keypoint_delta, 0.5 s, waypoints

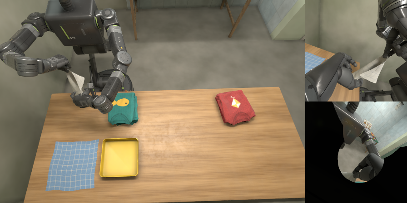R -467 717 523, 4 99 10, 44 -10 89, 0, tips 8 43 125, 17 51 125, 6 46 62, -10 43 56, -22 42 51. L -409 796 434, -36 49 79, 91 0 42, 28, tips 15 -17 124, 15 -77 126, 6 -44 74, -10 -40 66, -21 -39 60. Base. Camera 1074, -1 91 42, 100 1 0

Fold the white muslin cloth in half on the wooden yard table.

R500500500498500496502499504t509525491i504479490m500500500r500500500l500500500 L492511521490500495509500503t501491499i501509499m500500498r500500498l500500498 B500500500
